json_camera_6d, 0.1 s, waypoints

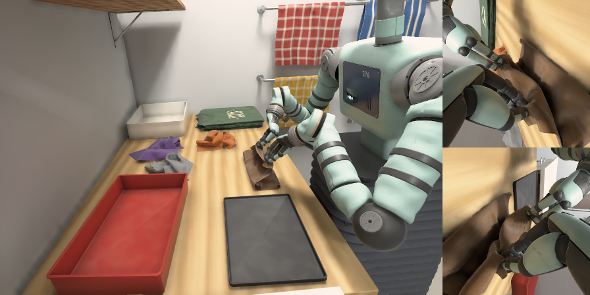R 146 -12 936, -60 76 26, 13 41 -90, 0, tips 12 32 105, 18 40 105, 5 41 106. L 157 41 827, -59 76 27, 13 41 -90, 0, tips 13 -37 103, 19 -45 104, 4 -44 104. Base. Camera 1258, -5 -90 -43
{"right": {"position": [0.146, -0.012, 0.936], "rotation": [0.790, 0.505, 0.347, 0.134, 0.410, -0.902], "gripper": 0.000, "thumb": [0.012, 0.032, 0.105], "index": [0.018, 0.040, 0.105], "middle": [0.005, 0.041, 0.106]}, "left": {"position": [0.157, 0.041, 0.827], "rotation": [0.798, 0.497, 0.341, 0.128, 0.413, -0.902], "gripper": 0.000, "thumb": [0.013, -0.037, 0.103], "index": [0.019, -0.045, 0.104], "middle": [0.004, -0.044, 0.104]}, "base": [0.000, 0.000, 0.000]}

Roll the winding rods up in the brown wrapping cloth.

{"right": {"position": [0.162, 0.004, 0.947], "rotation": [0.760, 0.542, 0.358, 0.123, 0.421, -0.899], "gripper": 0.000, "thumb": [0.016, 0.062, 0.091], "index": [0.016, 0.022, 0.095], "middle": [0.004, 0.030, 0.100]}, "left": {"position": [0.173, 0.056, 0.835], "rotation": [0.761, 0.540, 0.361, 0.129, 0.419, -0.899], "gripper": 0.000, "thumb": [0.016, -0.056, 0.093], "index": [0.016, -0.031, 0.098], "middle": [0.004, -0.038, 0.101]}, "base": [0.000, 0.000, 0.000]}
